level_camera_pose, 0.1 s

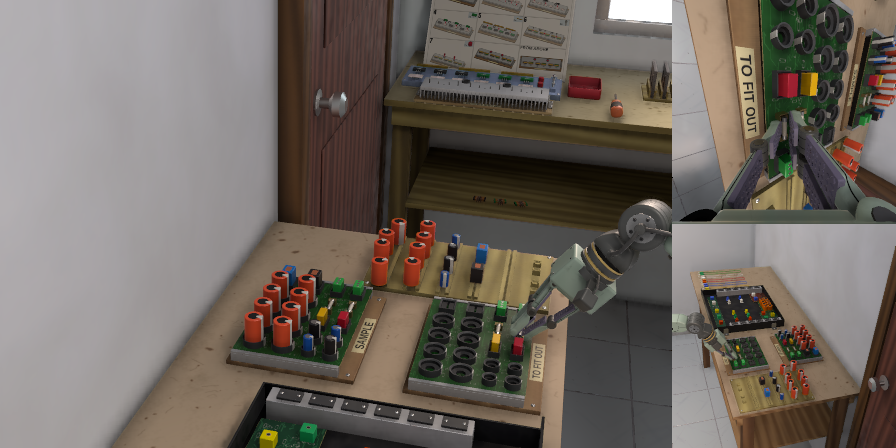R 314 774 1261, -59 80 15, -77 -60 19, 13. Base. Camera 809, 1 43 90, 100 -3 0
R579693565441580515423440519013 B500500500

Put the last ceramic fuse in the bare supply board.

R578694565442580515422440519020
